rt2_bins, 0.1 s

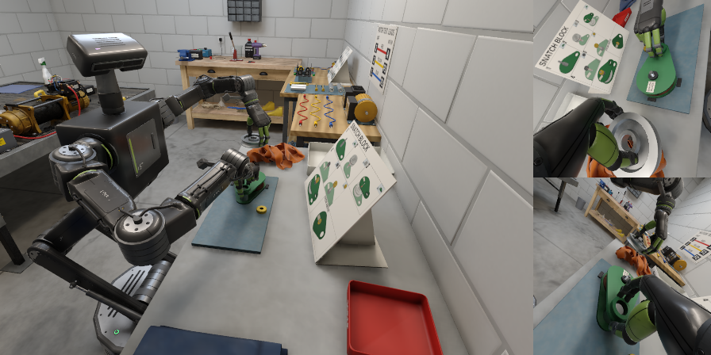R 416 24 62, 1 20 -98, 0 98 20, 43, tips 16 19 124, 25 77 125, 6 78 125, -10 42 56, -22 42 51. L 410 301 130, -7 13 -99, -76 64 14, 62, tips 15 -6 125, 24 -83 125, 6 -82 125, -10 -43 56, -22 -42 51. Base. Camera 607 -770 575, -12 86 -50, 99 15 2

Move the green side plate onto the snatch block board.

0 128 128 129 128 128 128 180 128 128 128 128 128 128 128 128 128 128 128 128 128 128 128 128 128 128 128 128 128 130 128 128 128 128 128 128 128 128 128 128 128 128 128 128 128 128 128 128
